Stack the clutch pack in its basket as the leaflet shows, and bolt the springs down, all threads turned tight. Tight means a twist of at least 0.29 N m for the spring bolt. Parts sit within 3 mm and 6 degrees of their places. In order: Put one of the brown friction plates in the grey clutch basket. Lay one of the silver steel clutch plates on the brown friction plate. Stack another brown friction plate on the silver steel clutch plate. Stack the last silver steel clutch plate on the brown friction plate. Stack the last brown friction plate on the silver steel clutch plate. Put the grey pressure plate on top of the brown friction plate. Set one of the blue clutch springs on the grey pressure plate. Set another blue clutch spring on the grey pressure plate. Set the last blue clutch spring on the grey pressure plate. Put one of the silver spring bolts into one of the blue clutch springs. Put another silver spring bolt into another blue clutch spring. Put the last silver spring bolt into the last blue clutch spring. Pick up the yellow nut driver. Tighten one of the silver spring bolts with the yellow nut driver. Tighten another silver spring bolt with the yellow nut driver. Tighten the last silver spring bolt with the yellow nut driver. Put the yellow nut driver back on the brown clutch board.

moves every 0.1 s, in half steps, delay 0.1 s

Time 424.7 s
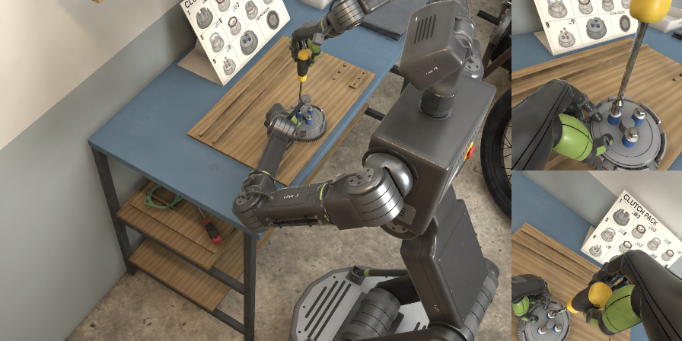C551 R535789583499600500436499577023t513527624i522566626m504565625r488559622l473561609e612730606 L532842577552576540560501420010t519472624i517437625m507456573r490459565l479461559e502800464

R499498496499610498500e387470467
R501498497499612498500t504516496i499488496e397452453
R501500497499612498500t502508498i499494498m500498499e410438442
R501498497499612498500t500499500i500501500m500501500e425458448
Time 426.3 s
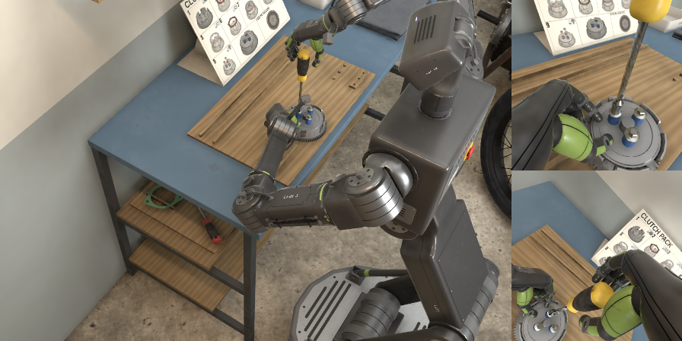C551 R535789583501600501404500528048t515515624i521579625m504578625r488579622l473581609e629732606 L532842577552576540560502420010t519472624i517437625m507456573r490459565l479461559e502800464

R497498499498424501500
R500498500500424500500e504530507
R500498500500420500500e489540510
R499498498500416500500e472546512
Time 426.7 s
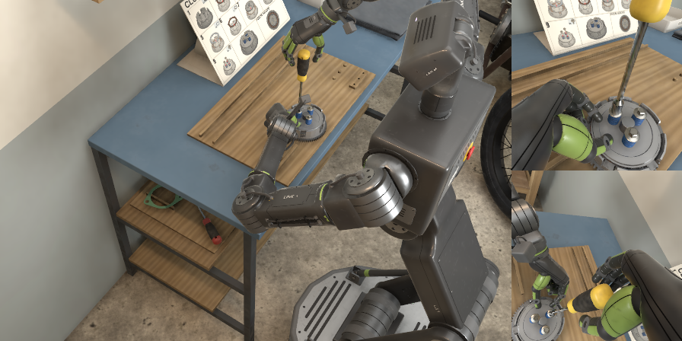C551 R535789583500600501403500477048t515515624i521579625m504578625r488579622l473581609e631735607 L532842577552576540560501420010t519472624i517437625m507456573r490459565l479461559e502800464

R499500498500410500500e449552511
R499500498501400497500
R499500498500428500500t500510500i500491500m500490500r500490500l500491500
R499498498501508502500t500513500i500488500m500488500r500488500l500488500
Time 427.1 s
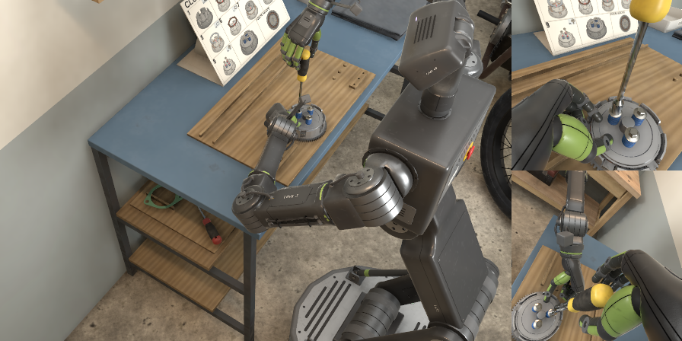C551 R535789583500600500444500417048t515515624i521579625m504578625r488579622l473581609e619745609 L532842577552576540560501420010t519472624i517437624m507456573r490459565l479461559e502800464

R502498499500576500500t500512500i500488500m500488500r500487500l500489500
R503496497500594500500t500509500i500490500m500495500r500494500l500495500
R501496496501588502500t500499500i501500500r500495500l500494500
R499498496501584502500t502506498i500498499m501499499e528484495
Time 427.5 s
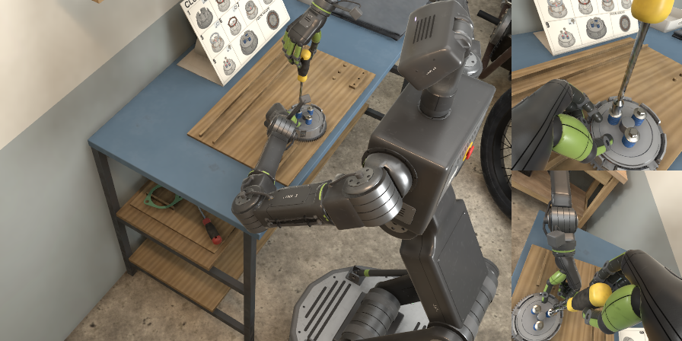C551 R535789583500600501412501453025t514526625i521566626m503566626r488565622l472568609e630744608 L532842577552576540560501420010t519472624i517437625m507456573r490459565l479461559e502800464

R497498497499582503500t502512496i500496498m501497498
R499498498499582503500t503517495i499493498m500496498
R501498497498586501500t502515496i499492498
R499496498500588500500i499490497m500494498r500498500l500499500
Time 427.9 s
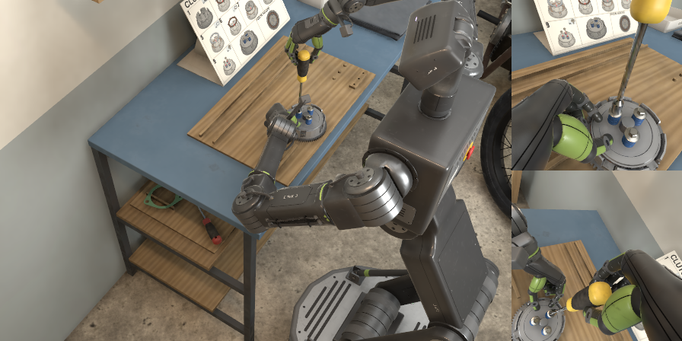C551 R535789583500600500401500513023t515528624i521568625m504566625r488562622l472564609e630741608 L532842577552576540560501420010t519472624i517437625m507456573r490459565l479461559e502800464

R497496499500594500500
R497496497500604500500m501495499
R499498496500610500500e391472491
R499498498500610500500
